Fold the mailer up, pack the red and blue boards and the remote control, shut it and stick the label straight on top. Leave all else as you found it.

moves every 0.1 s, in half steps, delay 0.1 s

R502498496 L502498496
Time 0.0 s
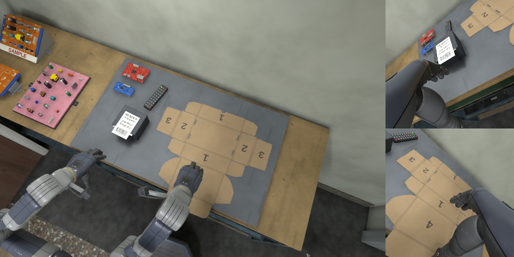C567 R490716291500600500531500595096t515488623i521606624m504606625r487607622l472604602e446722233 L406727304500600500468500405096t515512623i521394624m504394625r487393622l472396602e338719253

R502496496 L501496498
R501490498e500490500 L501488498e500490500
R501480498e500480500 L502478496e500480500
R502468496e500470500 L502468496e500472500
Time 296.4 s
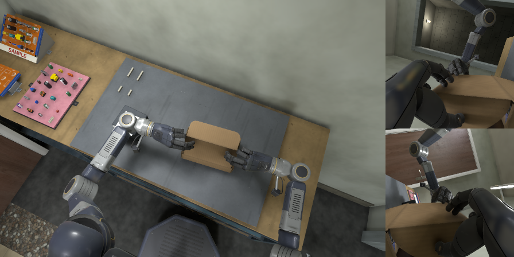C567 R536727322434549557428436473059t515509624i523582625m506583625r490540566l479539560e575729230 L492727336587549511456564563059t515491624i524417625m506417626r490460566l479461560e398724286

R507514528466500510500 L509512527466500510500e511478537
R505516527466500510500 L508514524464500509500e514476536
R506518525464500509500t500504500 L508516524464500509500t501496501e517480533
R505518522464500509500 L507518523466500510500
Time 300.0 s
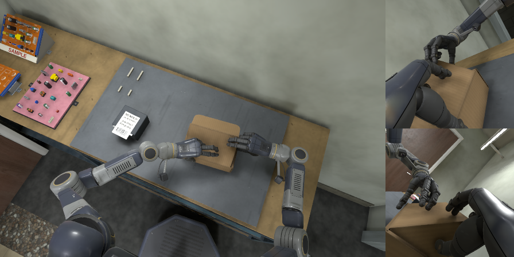C567 R539735332426560530439421508056t516511624i523582625m507583626r490540566l479539560e578721244 L509744323557582504419557484096t515510624i524400626m506396625r490460566l479461560e389717285

R511482486499500497500m499498499
R520468476497500492500
R520464490491502482500
R514466509486504473500m500502500
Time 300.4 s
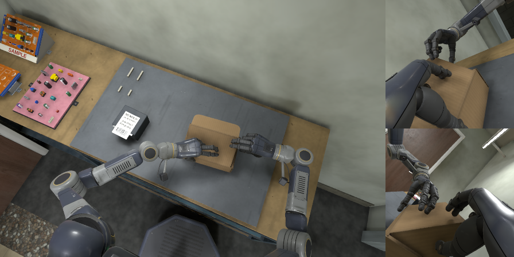C567 R543730329430566528434426511056t515511624i523582625m506581625r490540566l479539560e582719242 L509743323557582504419557484096t515510624i524400626m506396625r490460566l479461560e389717285

R509470522484506468500
R507474526484506468500e529444527 L500500500
R507474528484506468500 Lm500499501e501494507
R507474528484506468500
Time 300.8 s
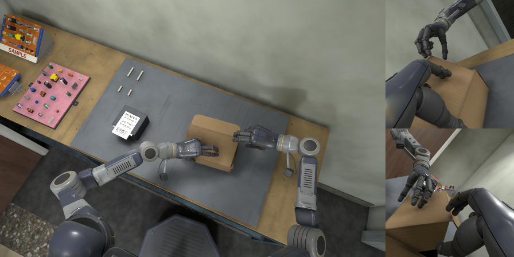C567 R546725335450584521419446523057t515511624i523582625m506582625r490540566l479539560e588707247 L509743323557582504420557484096t515510624i524400626m507396625r490460566l479461560e389717286

R505476527484506468500
R506476525485506466500 Lm499500500
R505476527485506466500
R499478530484506468500
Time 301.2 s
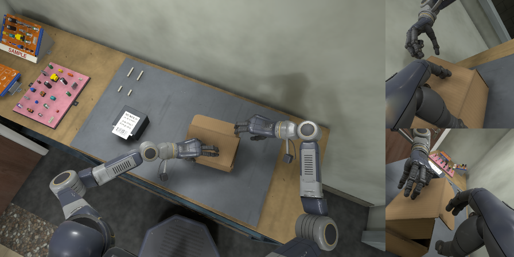C567 R548720341473596512410471532057t515511624i523582625m506583625r490540566l479539560e589694255 L509743323557582504420557484096t515510624i524400626m507395626r490460566l479461560e389717286

R487482536484506468500 Lm498500500
R472486540486506469500e465436559
R442496541492504480500e455458556
R420508541497502492500e448480553
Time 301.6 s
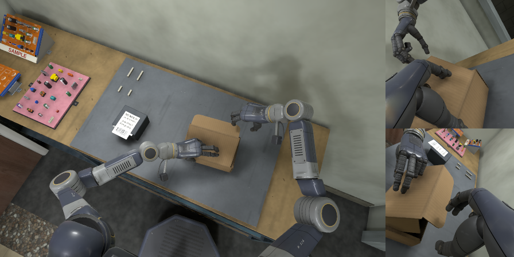C567 R542718350494600502407493537057t515511624i523582625m506583625r490540566l479539560e582682268 L509743323557582504419557484096t515510624i524400626m507395625r490460566l479461560e389717286

R415516537
R425520530501500498500
R451532514 Lm499501500
R478540500
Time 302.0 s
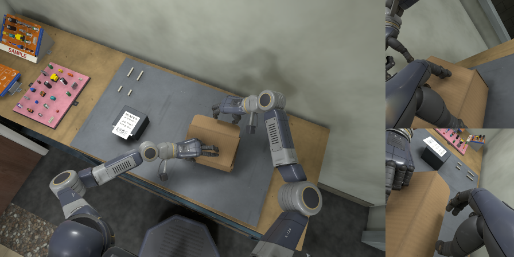C567 R526723357496600501407496537057t515511624i523582625m506583625r490540566l479539560e572682275 L509743323557582504419557484096t515510624i524400626m506395625r490460566l479461560e389717286

R495528493 Lm498502500
hold
R502500496
hold
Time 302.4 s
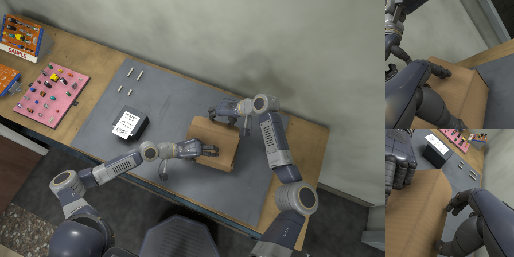C567 R526727356496600502407495537057t515511624i523582625m506583625r490540566l479539560e572685275 L509743323557582504419557484096t515510624i524400626m506395625r490460566l479461560e389717286

R499500497 Lm499502500
R498506495
R500514491 Lm500502500
R498520490
R498520490t501501500 L501500498499500502500
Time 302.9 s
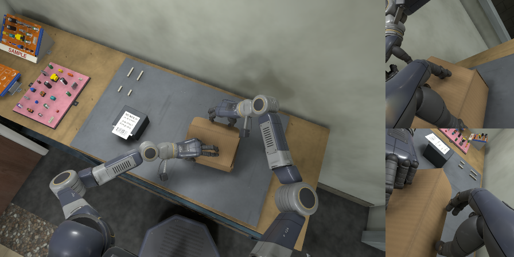C567 R526729355496600502407495537057t515511624i523582625m506583625r490540566l479539560e573686274 L509743323557582504419557484096t515510624i524400626m506396625r490460566l479461560e389717286

R497518488 Lm500501501
R497516488 L501500498499498502500
R496516485
R496516485
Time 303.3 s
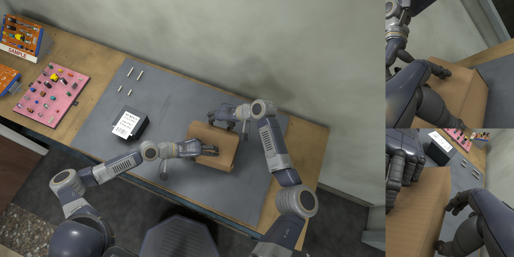C567 R525733353496600502407495537057t514511624i523582625m506583625r490540566l479539560e574689272 L509744323556582504419556483096t515510624i524400626m506396626r490460566l479461560e389716287

R496516485t502500501e508504493 L501500498499498502500
R496514485t502500501e508504493
R496514485 L501500498499498502500
R498514486t502500500i501501500 L501500498500498504500
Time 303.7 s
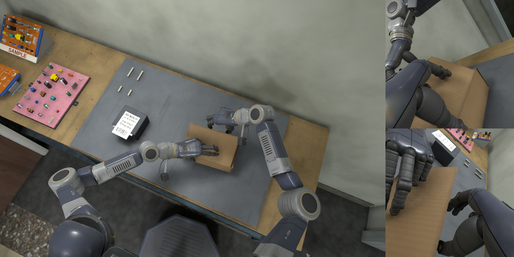C567 R524736351496600502407495537057t515511625i523583625m506583625r490540566l479539560e576691270 L509744323556583504419556482096t515510624i524400626m506396626r490460566l479461560e388714288

R499516493 L502502501498496508500
R502516501i501501501 L504502502496492509500
R502516505 L504504502496492509500
R502516505t502499500 L504504502497492512500m499500500e508444544
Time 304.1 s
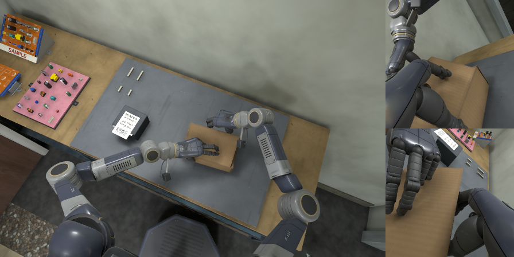C567 R524740350495600502407495537057t515511625i524584626m506583625r490540566l479539560e576693270 L509744324551586504417551478096t515510624i524400626m507396626r490460566l479461560e388706295

R502518505i501499500 L505506503495492515500e515440547
R502518505 L506508505492492516500m499500500
R503512504500500500500 L506510505492492516500m498500500e520494519
R501502503 L505510504493494514500
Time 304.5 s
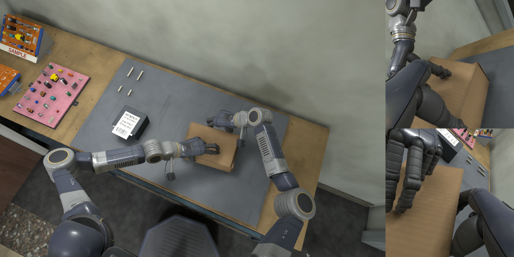C567 R525744352495600501407495537057t515511625i524583626m506583625r490540566l479539560e573694271 L510745325543590503414542471096t515510624i524400626m508396625r490460566l479461560e390698301

R500496504 L505512504494496513500
R502496505 L504514506496496513500m496499501
L503514504497496512500
R500494500i501500499
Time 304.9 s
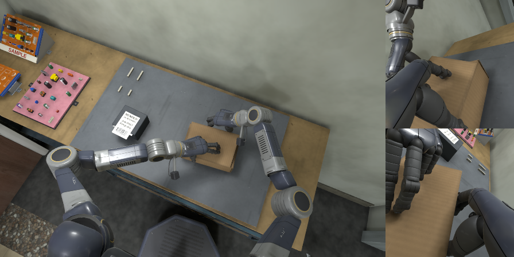C567 R525744354496600501407496538057t515511625i524583626m506583625r490540566l479539560e572693272 L510745325537593502412536469096t515510624i524400626m508397624r490460566l479461560e392699302

Rt502499499 Lm495498502
R499494497
Lm495497502
R498494499
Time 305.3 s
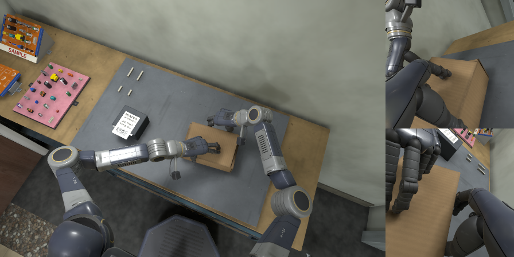C567 R525744354496600501407496538056t515511624i524582625m506583625r490540566l479539560e572693272 L511745325537593502412536468096t515510624i524400626m507397625r490460566l479461560e392699302

R500486513 L500512504
R498476528t502499501 L497512505
R480460528i500500501 Lm497498500
R460442518t499500501 L497504501497498505500
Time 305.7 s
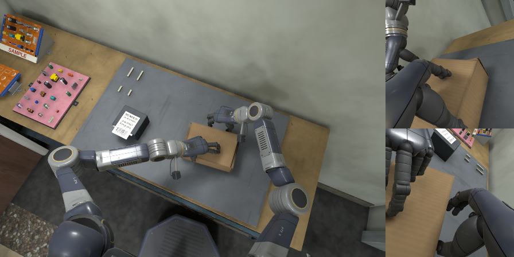C567 R525741358495600501407495538058t517510624i525583625m506583625r490540566l479539560e567690276 L510746325536593502412535468096t515510624i524400626m505394626r490460566l479461560e393698303

R464436505502502501500 L500508504491492514500
R481438493502504501500t499501500i499500500e511472501 L503514508486486524500m499502500
R522454477501510503500t499501500e544482479 L506516510483484530500m499503500
R558472464503516504500 L506514510484486528500m499505500
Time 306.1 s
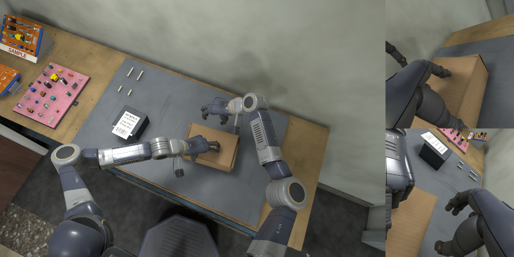C567 R519728359495600502408495539058t516510625i524583626m506583625r490540566l479539560e571684276 L510748327525597497411522460096t515510624i524400626m505392625r490460566l479461560e398697307

R583484453504518506500 L505510504491492518500m500505500
R590488448504518506500 L498510499
R592490447502518505500e567516426 Lm499504501
R592490449503518504500e560508427
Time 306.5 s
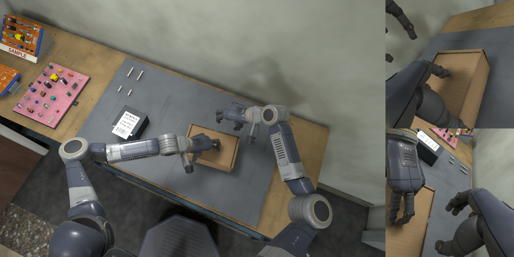C567 R537724349492599506415490552057t515511625i523583626m506583625r490540566l479539560e588688260 L511749328517598494411512455096t515510624i524400626m506393624r490460566l479461560e401695309

R592490449503518504500 Li500495498
R592490449502518505500 Li500494498m499505502
R592490449500518504500 Li500493498m499506502
R589490450500518504500e530508430
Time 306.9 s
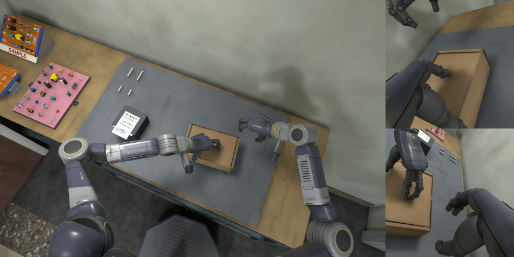C567 R557722337489599510424486563057t515511625i523583626m506583625r490540566l479539560e597692243 L511749328517598494411513455096t515510624i523398626m506394624r490460566l479461560e401696309

R577490455503516504500e523502438 Li500498499m498507502
R561492465501512503500 Li500501500
R534496481 Li500502501
R510498494500502500500 Lm499507502
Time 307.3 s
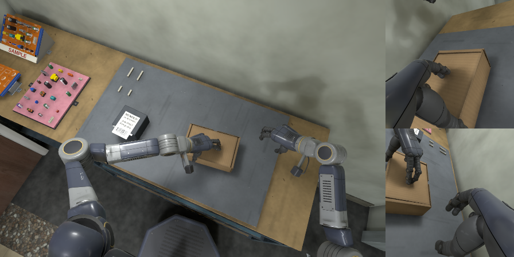C567 R573720329488599512431483571057t515511625i523583626m506583625r490540566l479539560e601693232 L511748328517598494412513455096t515510624i524395624m506394624r490460566l479461560e401696309

hold
Lm499508503
R498500499
hold
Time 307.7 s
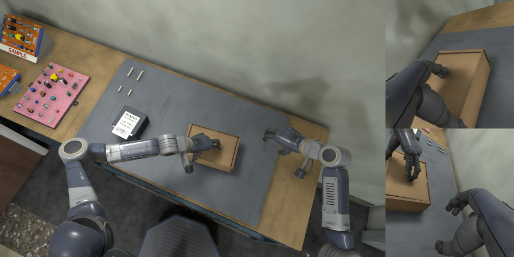C567 R573720328488599512432483571057t515511625i523583626m506583625r490540566l479539560e601693232 L511748328517598495412513455096t515510624i524396625m507395626r490460566l479461560e401696309

Lm498508502
R497500496
hold
hold
Lm498508501
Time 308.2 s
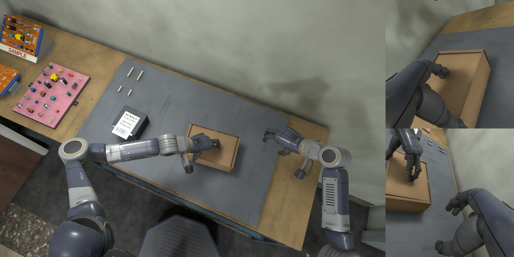C567 R573720328488599512431483571057t515511625i523583626m506583625r490540566l479539560e601693231 L511748328517598495412513455096t515510624i524396625m506395625r490460566l479461560e401696309

hold
L494504495t500493501i500508500m499509500
L487488489t500489501i500512500m500513500
L477468493498496504500t500487500i500512500
R496496498 L460454505503492499500t500489500i500511500m501512500
L443448517507488499500t500490500i500512500m500512500e451470483
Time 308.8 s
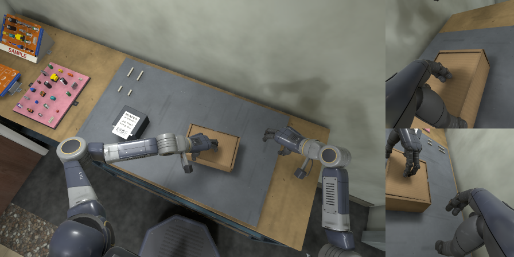C567 R573720328488599512431483571057t515511625i523583626m506583625r490540566l479539560e601693231 L509745327516599494412511454078t515500625i523408625m506406625r490460566l479461560e399694308

L430444526510484498500t500496500i500501500m500501500e442468474
L424442532511482496500t501482499i500507500m500507499r500500498l500500498e440474464
L423444534512482497500t500496500i500503500m500505500r499500500l500501500e440474460
L424446532512482497500t500497500m500505500
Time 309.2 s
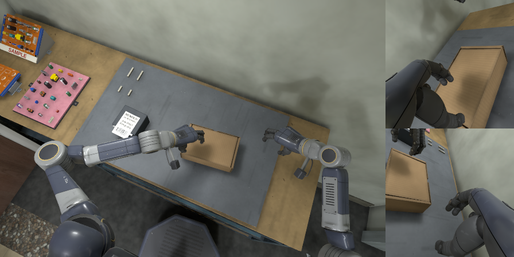C567 R573720328488599512431483571057t515511625i523583626m506583625r490540566l479539560e601693231 L492732334518598504419517444053t515485624i523417626m506416625r490460565l479461559e383686300

L424444532511482496500m500502500r500500501l500500501
L430448530510484498500
L441456525510486498500t500501500
L461470517507490499500e478486476
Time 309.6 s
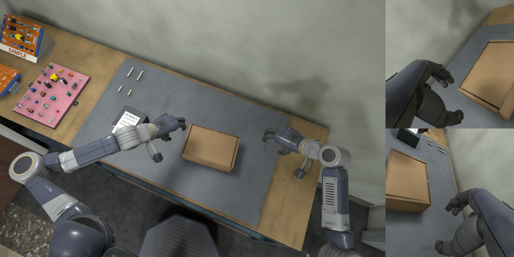C567 R573720328488599512431483571057t515511625i523583626m506583625r490540566l479539560e601693231 L476720342519597515428524435051t515486625i523420625m506419625r490460566l479461560e373683290

L481486506e491488491
Le501492503
L501500498
hold
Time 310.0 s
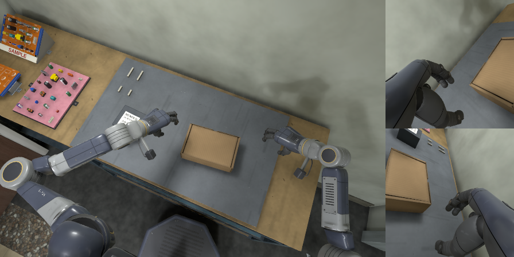C567 R573720328488599512431483571057t515511625i523583626m506583625r490540566l479539560e601694231 L473717344519597518430526434052t515487625i523420625m506420625r490460566l479461560e371681289

B499503502
B496515509
B492530518
B489541525
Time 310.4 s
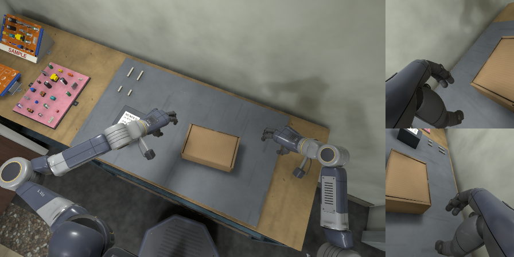C567 R569721330487598512430482570057t515511625i523583626m506583625r490540566l479539560e594693235 L468717344517597518431525432052t515487625i523420625m506420625r490460566l479461560e363681286

B488544527
B490539523
B493525515
B497509505
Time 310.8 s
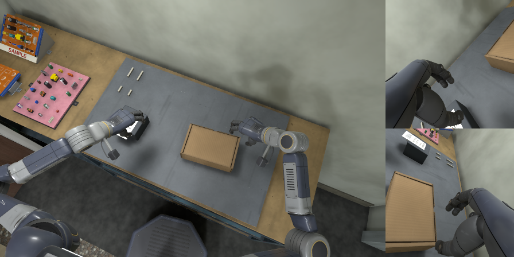C567 R536719337488599511425484564057t515511625i523583626m506583625r490540566l479539560e575693244 L435718344518596519437526427052t515487625i523420625m506420625r490460566l479461560e341681279

hold
hold
hold
hold
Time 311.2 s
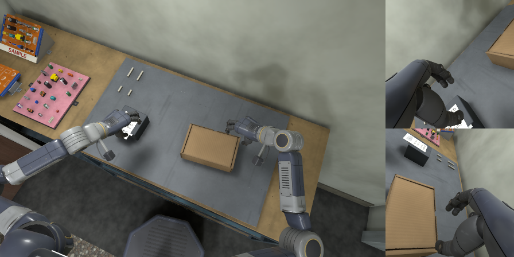C567 R540721337486598511425482564057t515511625i523583626m506583625r490540566l479539560e575694243 L439717343516597519436525428052t515487625i523420625m506420625r490460566l479461560e341681279

hold
hold
hold
hold
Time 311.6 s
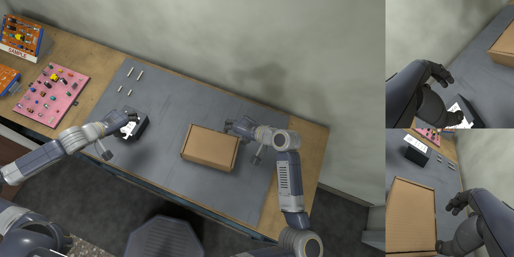C567 R537720337487599511425483564057t515511625i523583626m506583625r490540566l479539560e575693243 L436717343517597520436526427052t515487625i523420625m506420625r490460566l479461560e341681279

hold
Le504512502
Le509544500
Le517574497
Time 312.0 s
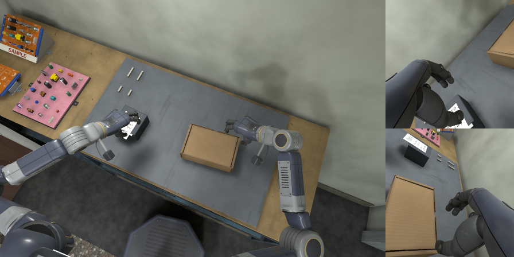C567 R538720337487599511425483564057t515511625i523583626m506583625r490540566l479539560e575693243 L437717344517597519436526427052t515487625i523420625m506420625r490460566l479461560e342685279

Le524586496
Le532582498
L501498498e536574500
Le541572498
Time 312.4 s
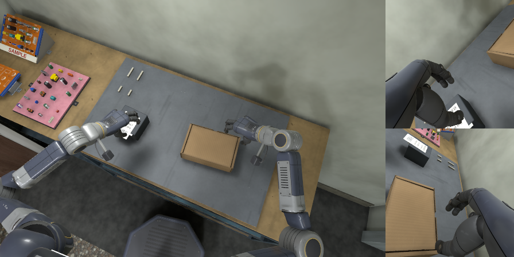C567 R538720337487599511425483564057t515511625i523583626m506583625r490540566l479539560e575693243 L437717343517597519436526427052t515487625i523420625m506420625r490460566l479461560e348703277

Le546572498
Le550566498
Le554560499
Le555556498
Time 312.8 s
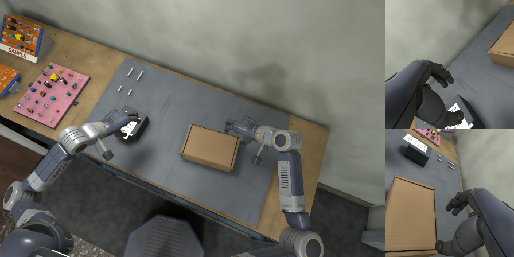C567 R538720337487599511425483564057t515511625i523583626m506583625r490540566l479539560e575693243 L437717343517597519436526427052t515487625i523420625m506420625r490460566l479461560e359718276

Le556550498
Le556544498
Le556538498
L496500498503498499500t500496500i500504500m500504500e555536491
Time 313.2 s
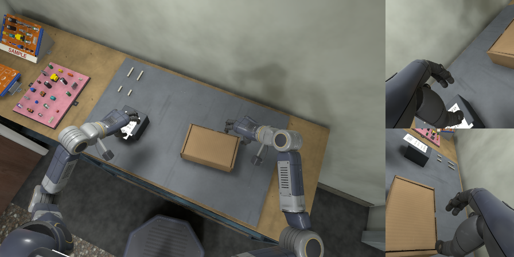C567 R538720337487599511425483564057t515511625i523583626m506583625r490540566l479539560e575693243 L437717343517597519436526427052t515487625i523420625m506420625r490460566l479461560e371728276

L482506491512496493500t500488500i500512500m500512500e542546454
L468510484523492485500t500488500i500512500
L462510482527490482500t500496500i500502500m500502500
L462512482528490483500t501482496i499508498m500507498r500500498l500500498
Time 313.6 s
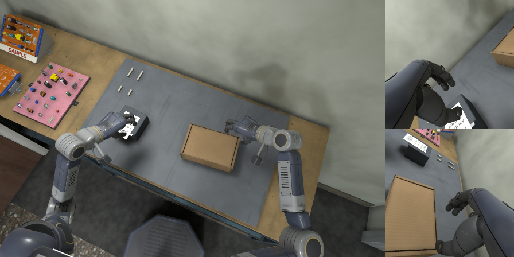C567 R538720338487599511425483564057t515511625i523583626m506583625r490540566l479539560e575693243 L433719343522593528441536428033t515478625i523429626m506429625r490460566l479461560e378737265

L461512483528490483500t500498500i500502500m500501500r499500500l501500500
L463512484529490481500t501485496i499510498m500509498r500500499l500500499
L465514485529490481500t499506501i501499501m500500501r500500501l500500501
L465516485527490482500
